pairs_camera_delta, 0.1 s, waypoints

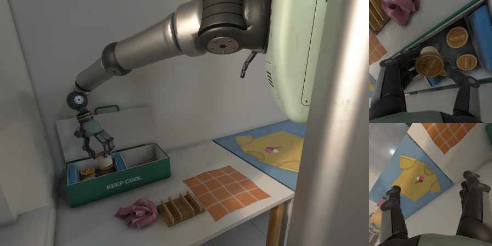R 328 -215 898, 4 94 34, -97 -4 22, 126, tips 0 -75 145, 23 74 147, 0 74 147, -23 74 147. L -349 127 868, 32 92 22, -94 27 22, 55, tips 0 36 145, 23 -30 146, 0 -37 147, -23 -31 146. Base. Camera 573, -3 -94 -34

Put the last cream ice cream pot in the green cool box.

R: position x=+0 y=+0 z=-1 rotation rx=+0.1 ry=+0.0 rz=+0.0 | L: position x=+1 y=+28 z=+10 grip=-15 thumb thumb_x=+0 thumb_y=-9 thumb_z=-2 index index_x=+0 index_y=+3 index_z=+0 middle middle_x=+0 middle_y=+8 middle_z=-1 ring ring_x=+0 ring_y=+2 ring_z=-1 | base forward=+0 left=+0 turn_left=+0.0
